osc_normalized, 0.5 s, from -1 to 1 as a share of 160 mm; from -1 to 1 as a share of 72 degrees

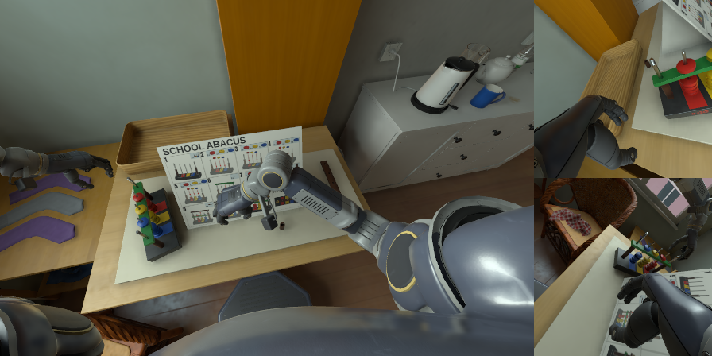R 327 36 138, 1 0 -100, 6 100 0, 44, tips 15 18 124, 24 77 125, 7 76 125, -10 40 66, -22 39 60. L 550 464 140, 0 0 -100, -64 77 0, 46, tips 15 -16 125, 24 -78 126, 6 -77 125, -10 -40 66, -22 -39 60. Base. Head -11 57. Camera 102 -12 690, 53 -11 -84, -20 -98 0

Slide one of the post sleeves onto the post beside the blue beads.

[-0.079, -0.655, -0.258, 0.006, 0.000, 0.123, 0.08, 0.000, 0.000, 0.000, 0.000, 0.000, 0.000, 0.000, 0.000, 0.000, 0.000, 0.000, 0.000, 0.000, 0.000, 0.000, -0.002, 0.001, 0.000, 0.000, 0.000, 0.000, 0.03, 0.000, 0.000, 0.000, 0.000, 0.000, 0.000, 0.000, 0.000, 0.000, 0.000, 0.000, 0.000, 0.000, 0.000, 0.000, 0.000, 0.000, 0.000, 0.000, 0.000]
